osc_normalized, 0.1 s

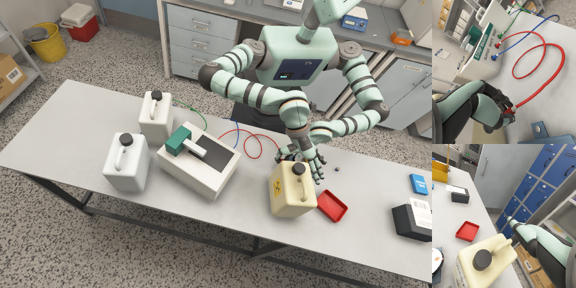R 565 -155 257, -7 24 -97, 96 27 0, 25, tips 47 87 62, 22 121 81, 4 129 86. L 467 -117 51, 15 2 -99, -6 100 1, 10, tips 11 -26 105, 20 -47 106, 5 -50 105. Base. Camera 848 -543 853, -51 16 -85, 13 99 11

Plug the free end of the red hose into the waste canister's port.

[0.000, 0.000, 0.000, 0.000, 0.000, 0.000, 0.36, 0.000, 0.000, 0.000, 0.000, 0.000, 0.000, 0.000, 0.000, 0.000, 0.012, -0.005, 0.009, -0.004, -0.001, -0.030, 1.00, 0.000, 0.000, 0.000, 0.000, 0.000, 0.000, 0.000, 0.000, 0.000, 0.000, 0.000, 0.000]
